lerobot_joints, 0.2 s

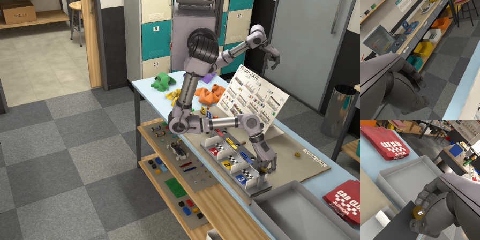R joints -19 3 118 -24 -74 48, 344 -354 161, -1 -1 -100, 71 -70 0, 29, tips 14 25 124, 22 70 125, 5 68 125, -12 43 55, -28 40 51. L joints 9 18 125 16 -96 10, 479 330 325, 0 0 -100, -100 0 0, 17, tips 15 -31 124, 22 -62 126, 5 -63 125, -11 -40 66, -27 -38 59. Torso joints 783. Base. Camera -69 -1525 1203, 2 82 -57, 100 1 4
{"right_j1.pos": -19.4, "right_j2.pos": 3.1, "right_j3.pos": 118.3, "right_j4.pos": -24.2, "right_j5.pos": -73.7, "right_j6.pos": 47.6, "right_grip.pos": 30, "right_thumb_x.pos": 14.5, "right_thumb_y.pos": 24.9, "right_thumb_z.pos": 124.3, "right_index_x.pos": 22.5, "right_index_y.pos": 69.5, "right_index_z.pos": 125.5, "right_middle_x.pos": 5.0, "right_middle_y.pos": 68.2, "right_middle_z.pos": 125.0, "right_ring_x.pos": -11.8, "right_ring_y.pos": 42.7, "right_ring_z.pos": 55.3, "right_little_x.pos": -27.7, "right_little_y.pos": 40.1, "right_little_z.pos": 50.9, "left_j1.pos": 9.1, "left_j2.pos": 18.3, "left_j3.pos": 125.1, "left_j4.pos": 16.3, "left_j5.pos": -95.7, "left_j6.pos": 10.4, "left_grip.pos": 17, "left_thumb_x.pos": 15.1, "left_thumb_y.pos": -30.8, "left_thumb_z.pos": 124.4, "left_index_x.pos": 21.8, "left_index_y.pos": -62.4, "left_index_z.pos": 125.7, "left_middle_x.pos": 5.0, "left_middle_y.pos": -62.8, "left_middle_z.pos": 125.5, "left_ring_x.pos": -11.3, "left_ring_y.pos": -39.9, "left_ring_z.pos": 66.2, "left_little_x.pos": -27.1, "left_little_y.pos": -37.7, "left_little_z.pos": 59.2, "t1.pos": 782.7, "forward.pos": 0.0, "left.pos": 0.0, "turn_left.pos": 0.0}

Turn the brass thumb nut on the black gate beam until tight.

{"right_j1.pos": -25.4, "right_j2.pos": 15.7, "right_j3.pos": 122.9, "right_j4.pos": -3.2, "right_j5.pos": -63.6, "right_j6.pos": 29.1, "right_grip.pos": 34, "right_thumb_x.pos": 14.5, "right_thumb_y.pos": 21.9, "right_thumb_z.pos": 124.3, "right_index_x.pos": 22.3, "right_index_y.pos": 70.7, "right_index_z.pos": 125.5, "right_middle_x.pos": 5.0, "right_middle_y.pos": 69.7, "right_middle_z.pos": 125.1, "right_ring_x.pos": -11.5, "right_ring_y.pos": 42.0, "right_ring_z.pos": 55.9, "right_little_x.pos": -27.6, "right_little_y.pos": 39.7, "right_little_z.pos": 52.4, "left_j1.pos": 9.1, "left_j2.pos": 18.1, "left_j3.pos": 125.1, "left_j4.pos": 16.1, "left_j5.pos": -95.7, "left_j6.pos": 10.4, "left_grip.pos": 18, "left_thumb_x.pos": 15.1, "left_thumb_y.pos": -30.9, "left_thumb_z.pos": 124.4, "left_index_x.pos": 21.9, "left_index_y.pos": -62.3, "left_index_z.pos": 125.7, "left_middle_x.pos": 5.0, "left_middle_y.pos": -63.2, "left_middle_z.pos": 125.6, "left_ring_x.pos": -11.4, "left_ring_y.pos": -39.9, "left_ring_z.pos": 65.6, "left_little_x.pos": -27.1, "left_little_y.pos": -37.8, "left_little_z.pos": 59.1, "t1.pos": 782.8, "forward.pos": -0.1, "left.pos": 0.0, "turn_left.pos": 0.0}
